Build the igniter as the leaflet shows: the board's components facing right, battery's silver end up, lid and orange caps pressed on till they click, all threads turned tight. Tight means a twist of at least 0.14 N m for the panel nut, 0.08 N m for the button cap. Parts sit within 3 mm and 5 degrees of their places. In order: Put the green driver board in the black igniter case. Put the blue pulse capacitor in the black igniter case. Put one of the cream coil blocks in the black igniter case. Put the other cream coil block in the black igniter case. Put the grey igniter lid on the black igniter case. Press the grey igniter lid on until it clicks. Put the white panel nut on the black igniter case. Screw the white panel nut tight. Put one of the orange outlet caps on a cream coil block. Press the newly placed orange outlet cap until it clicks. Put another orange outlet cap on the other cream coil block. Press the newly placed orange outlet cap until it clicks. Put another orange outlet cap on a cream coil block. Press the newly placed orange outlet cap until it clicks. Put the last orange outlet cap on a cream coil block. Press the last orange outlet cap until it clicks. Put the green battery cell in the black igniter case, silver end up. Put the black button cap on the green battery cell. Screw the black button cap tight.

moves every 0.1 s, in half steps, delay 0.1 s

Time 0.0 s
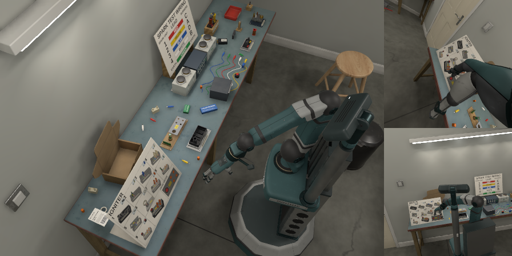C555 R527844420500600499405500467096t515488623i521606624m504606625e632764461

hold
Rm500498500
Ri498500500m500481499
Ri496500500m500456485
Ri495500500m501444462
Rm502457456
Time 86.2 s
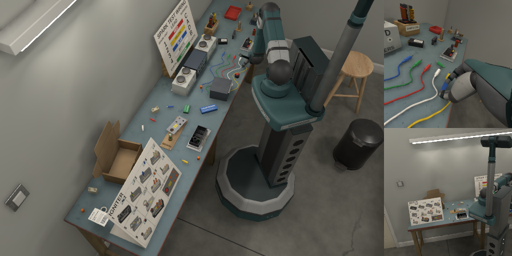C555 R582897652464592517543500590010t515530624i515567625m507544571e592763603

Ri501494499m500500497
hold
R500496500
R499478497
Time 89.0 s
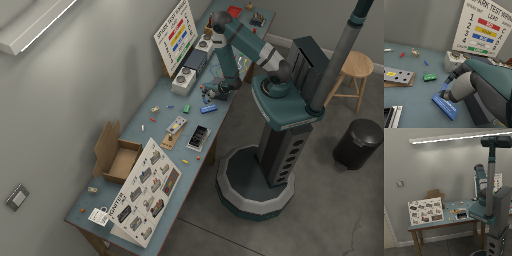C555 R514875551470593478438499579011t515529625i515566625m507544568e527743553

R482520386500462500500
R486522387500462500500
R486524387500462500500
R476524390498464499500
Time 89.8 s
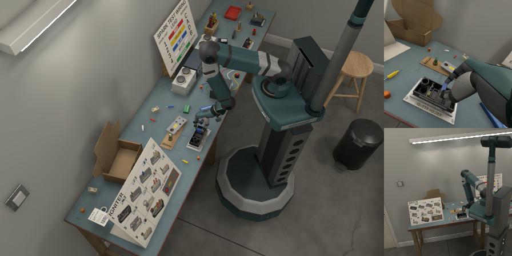C555 R506886511483593467409499542011t515529625i515566625m507544568e515754519

R494542487500496500500
R499526497
R500510500
hold
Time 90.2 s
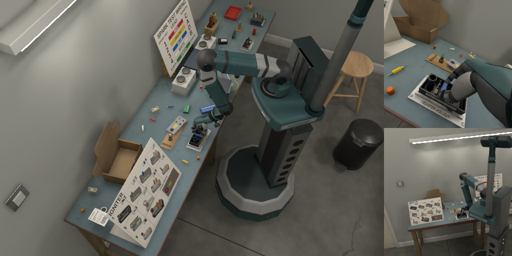C555 R505892509484593467409499540011t515529625i515566625m507544568e513760517

R500500500
hold
R500502500499502497500
R499504502498502495500
R497506501499502496500
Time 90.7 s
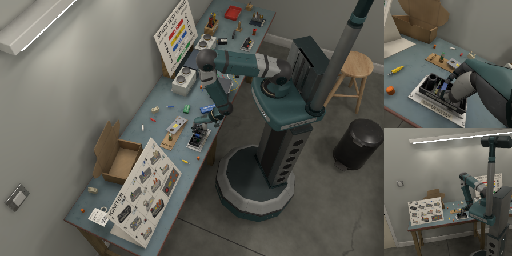C555 R505892509485593466409501541011t515529625i515566625m507544568e513760517

R500506500
hold
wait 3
Rt500502499i501497499
Rt499500500i500499500
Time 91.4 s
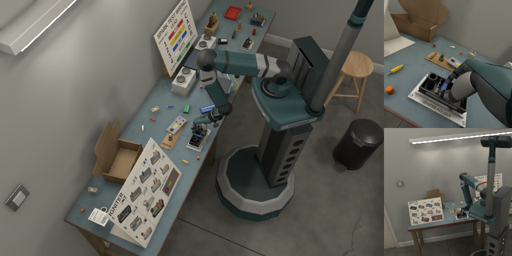C555 R505893509486593466409502541010t515530625i515566625m507544568e513760517

Rt500498500i500502500
Rt500497500
R500500500i500502500
R500498500
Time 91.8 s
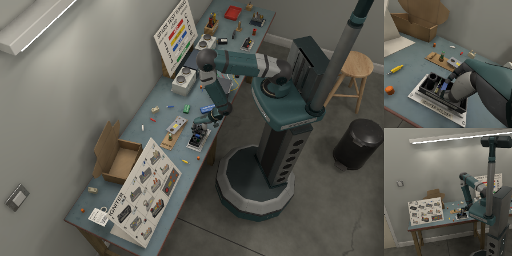C555 R505893509486593466409502541011t515529624i515567625m507544568e513760517

R500492500i500502500
R500486500
R498476499t500498500m500500501
R498466499i500499500m500500503
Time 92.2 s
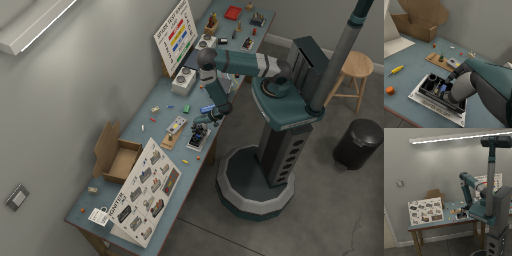C555 R505890509486593466409502541014t515527624i515569625m507544568e514757518

R500468500m500500505
hold
R500496500
Rm500500502
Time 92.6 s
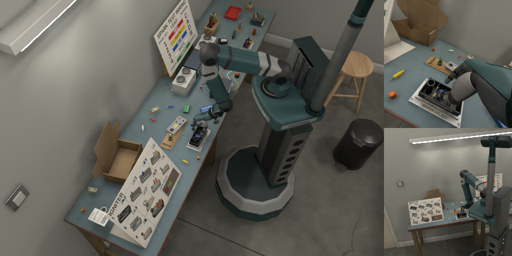C555 R505885509486593466409502542015t515526624i516568625m507543572e516752518

hold
R501492498t500490500i500509500
R500480500
R500472500
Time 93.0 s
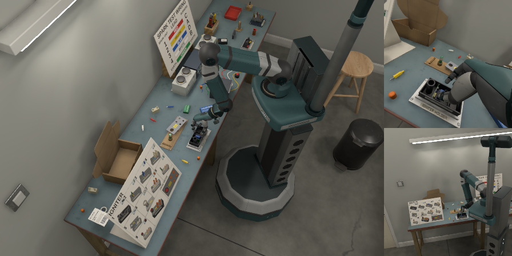C555 R505884509486593466409502541021t515522624i515572625m507543574e517750518

R500470500
R500478500
R500490500
hold
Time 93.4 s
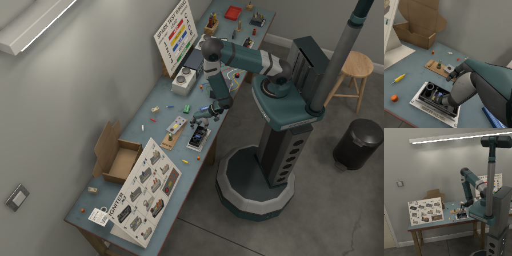C555 R505879509486593466409502542029t515516624i515577625m507543574e519745518

hold
R501500498 B500500502
B500500509
B500500520
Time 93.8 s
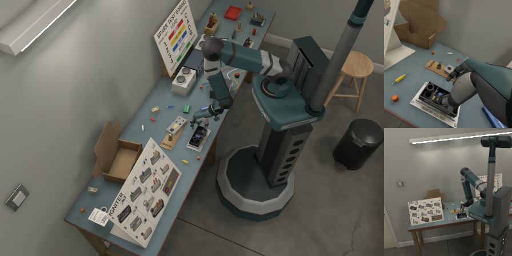C555 R505879508486593466409502541029t515516624i515577625m507543574e519745517

R501500498 B500500532
R501500498500500500500 B500500542
B500500551
B500500559
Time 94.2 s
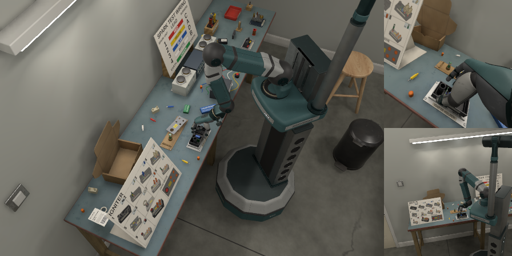C555 R508879496491593464405502530029t515516624i515577625m507543574e520745506

B500500567
R501500498 B500500573
B500500577
B500500579
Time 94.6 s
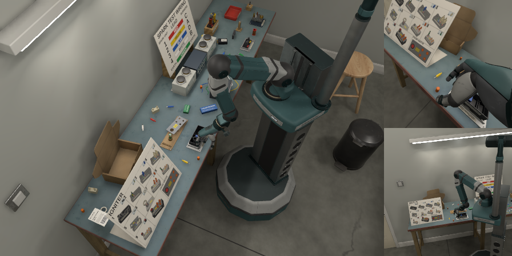C555 R516879475498593463400502509029t515516624i515577625m507543574e526745487

B500500581
B500500581
B500500580
B500500577
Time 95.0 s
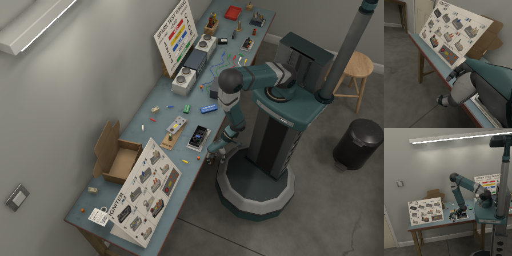C555 R530879454507593464401502485029t515516624i515577625m507543574e537745468

B500500572
B500500565
B500500558
B500500550
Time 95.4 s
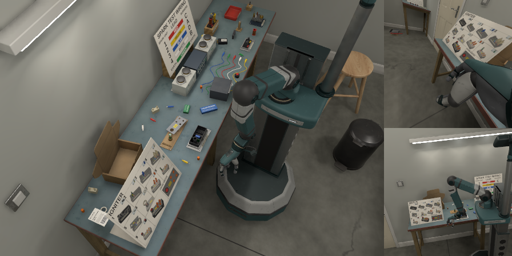C555 R546879440514593466406502466029t515516624i515577625m507543574e550745455

B500500542
R498500501 B500500531
B500500520
B500500509
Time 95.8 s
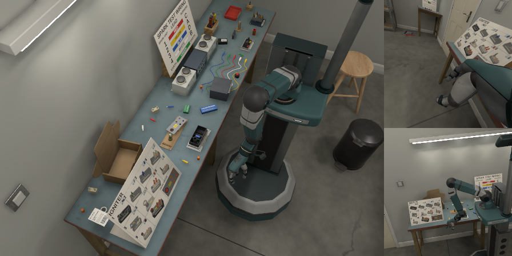C555 R554879434517593468410502457029t515516624i515577625m507543574e557745450

B494500502
B483500500
B468500499
R502496506 B455500499
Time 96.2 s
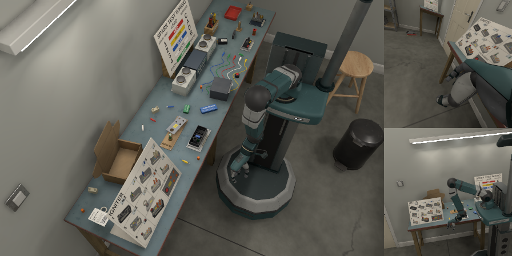C555 R557879439518593468410502456029t515516624i515577625m507543574e560745456

B446500499
B441500500
B439500500
B441500500
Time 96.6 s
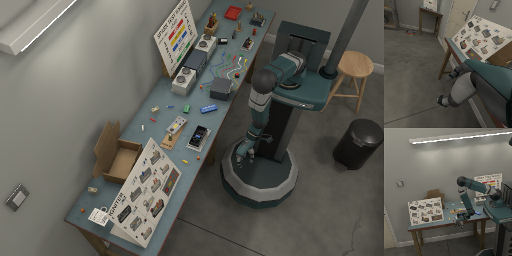C555 R567879462517593468410502456029t515516624i515577625m507543574e569745478

B447500500
B457500500
B469500500
B484500500
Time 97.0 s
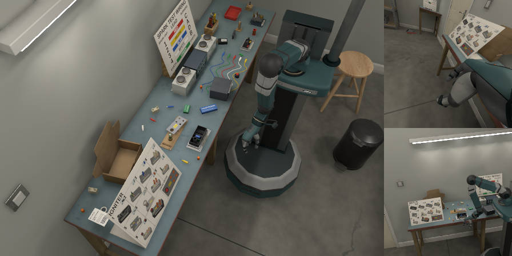C555 R574879480517593467410501456029t515516624i515577625m507543574e577745496

hold
hold
hold
hold
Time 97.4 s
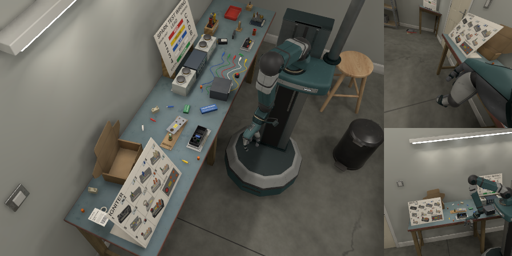C555 R574879481517593468410502456029t515516624i515577625m507543574e577745497

hold
hold
hold
hold
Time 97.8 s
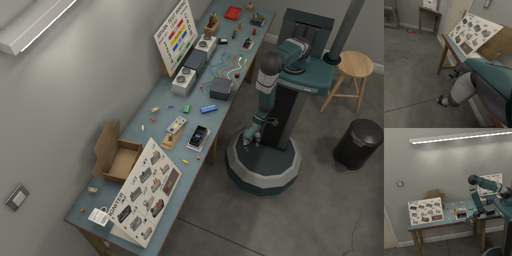C555 R574879481517593468410502456029t515516624i515577625m507543574e577745497

R497500503
R481500511503502503500
R459500522505504507500
R438498534506508511500
